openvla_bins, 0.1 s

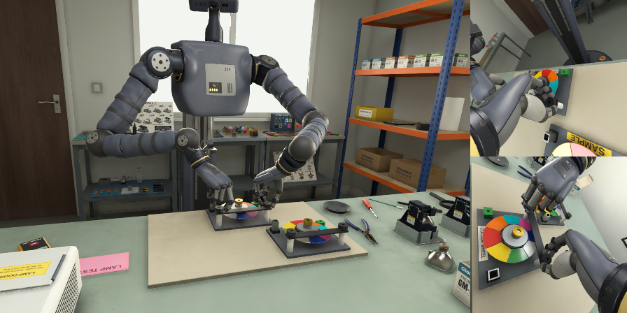R -48 151 888, -4 97 25, 90 14 -41, 18, tips 15 30 125, 24 62 126, 6 64 125, -9 40 60, -21 39 54. L 103 146 930, -3 97 24, 81 16 -56, 17, tips 17 -31 124, 24 -62 125, 6 -64 125, -9 -40 61, -21 -40 55. Base. Camera 444, 3 -97 -24

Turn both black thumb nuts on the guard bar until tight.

128 128 128 130 101 120 53 128 127 128 128 128 128 128 129 128 128 128 128 128 128 128 129 128 128 128 102 121 53 128 129 128 128 126 128 128 127 128 128 128 128 128 128 128 128 128 128
